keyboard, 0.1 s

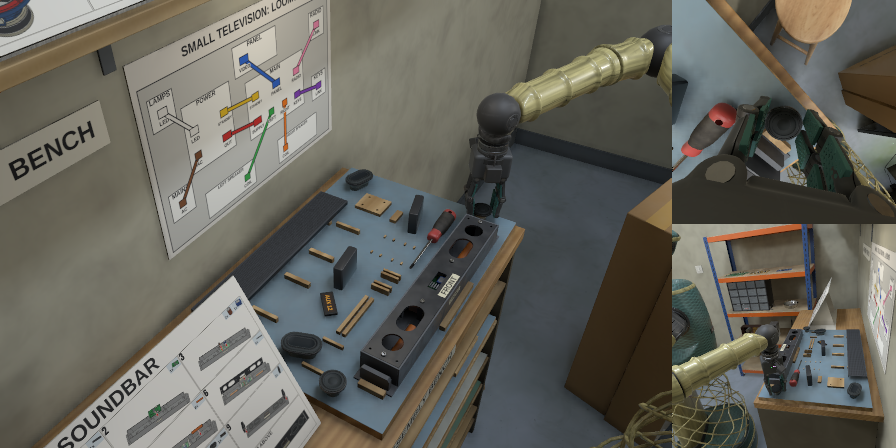R 327 838 1117, 0 100 0, 100 0 -3, 45. Base. Camera 897, 0 62 78, 100 1 0

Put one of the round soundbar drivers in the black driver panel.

> r5 x8
